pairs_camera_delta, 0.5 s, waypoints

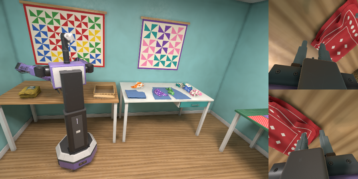R -1040 -34 1926, -2 94 35, -88 -18 44, 32. L -1021 31 1788, 6 76 65, 65 -53 55, 32. Base. Camera 881, 9 -91 -39

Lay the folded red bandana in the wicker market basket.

R: position x=+0 y=-2 z=-2 rotation rx=+0.7 ry=-0.2 rz=+0.5 | L: position x=+0 y=-1 z=-1 rotation rx=-0.9 ry=-0.6 rz=+0.0 grip=+3
